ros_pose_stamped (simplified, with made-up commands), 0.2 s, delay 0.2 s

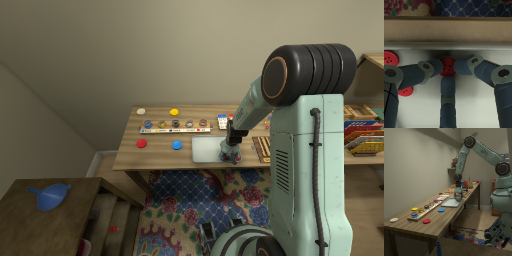R 385 -26 20, 0 0 -100, 57 82 0, 14, tips 0 -15 145, 14 8 145, -12 7 145. Base. Camera 48 201 734, 61 -7 -79, -12 -99 0
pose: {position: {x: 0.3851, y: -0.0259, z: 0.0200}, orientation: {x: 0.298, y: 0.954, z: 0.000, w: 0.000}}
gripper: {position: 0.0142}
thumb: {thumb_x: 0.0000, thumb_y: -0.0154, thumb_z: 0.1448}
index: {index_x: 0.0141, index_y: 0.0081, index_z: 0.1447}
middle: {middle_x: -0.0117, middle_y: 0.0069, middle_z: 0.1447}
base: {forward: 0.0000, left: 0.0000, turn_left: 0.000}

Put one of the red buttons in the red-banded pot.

pose: {position: {x: 0.4006, y: -0.0208, z: 0.0667}, orientation: {x: 0.298, y: 0.954, z: 0.001, w: 0.000}}
gripper: {position: 0.0000}
thumb: {thumb_x: 0.0000, thumb_y: -0.0106, thumb_z: 0.1430}
index: {index_x: 0.0071, index_y: 0.0041, index_z: 0.1412}
middle: {middle_x: -0.0052, middle_y: 0.0029, middle_z: 0.1412}
